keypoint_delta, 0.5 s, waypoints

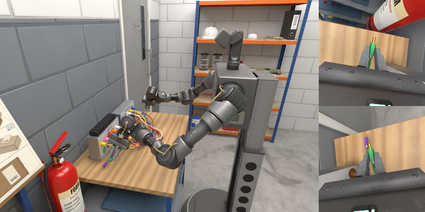R -104 676 1534, -21 82 53, 95 29 -8, 15. L -254 677 864, -42 82 -39, -89 -30 34, 15. Base. Camera 771, 0 40 92, 100 0 0

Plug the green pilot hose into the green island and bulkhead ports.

R506467465470491483440484497 L514468510482494530449486529 B501500500
